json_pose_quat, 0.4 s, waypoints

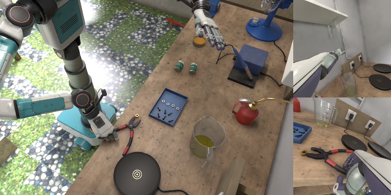R 465 -279 -3, 12 23 -97, 88 -47 0, 12, tips 18 26 104, 17 69 105, 7 36 87, -8 31 78, -18 32 70. L 660 21 336, 3 -65 -76, -76 48 -44, 26, tips 55 -104 74, 26 -140 93, 4 -150 97, -18 -141 93, -40 -121 80. Camera 805 -609 905, -27 51 -82, 88 48 1
{"right": {"position": [0.465, -0.279, -0.003], "rotation": [0.065, -0.849, -0.512, -0.112], "gripper": 0.012, "thumb": [0.018, 0.026, 0.104], "index": [0.017, 0.069, 0.105], "middle": [0.007, 0.036, 0.087], "ring": [-0.008, 0.031, 0.078], "little": [-0.018, 0.032, 0.070]}, "left": {"position": [0.660, 0.021, 0.336], "rotation": [0.130, 0.397, -0.849, 0.322], "gripper": 0.026, "thumb": [0.055, -0.104, 0.074], "index": [0.026, -0.140, 0.093], "middle": [0.004, -0.150, 0.097], "ring": [-0.018, -0.141, 0.093], "little": [-0.040, -0.121, 0.080]}}

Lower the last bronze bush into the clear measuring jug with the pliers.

{"right": {"position": [0.463, -0.279, -0.007], "rotation": [0.065, -0.849, -0.512, -0.113], "middle": [0.006, 0.036, 0.087], "ring": [-0.008, 0.032, 0.077], "little": [-0.017, 0.032, 0.070]}, "left": {"position": [0.659, 0.020, 0.336], "rotation": [0.130, 0.397, -0.849, 0.323], "gripper": 0.027, "thumb": [0.056, -0.103, 0.075], "middle": [0.004, -0.150, 0.096], "little": [-0.039, -0.120, 0.081]}}
